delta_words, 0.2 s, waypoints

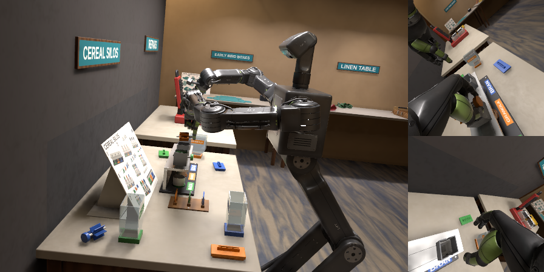R -47 313 1864, 1 100 0, -68 0 73, 68, tips 15 5 124, 23 88 125, 6 88 125, -10 41 66, -22 39 60. L -5 392 1698, 1 100 2, -3 2 -100, 12, tips 15 -28 124, 15 -66 125, 7 -45 63, -10 -42 56, -22 -42 51. Base. Camera 605, 2 22 97, 99 -10 0

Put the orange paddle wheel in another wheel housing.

R right 0 close 1t500500500i500500500m500500500r500500500l500500499 L right 1 near 1 close 12t502478493i503521493r499500500l500500500 B500500500
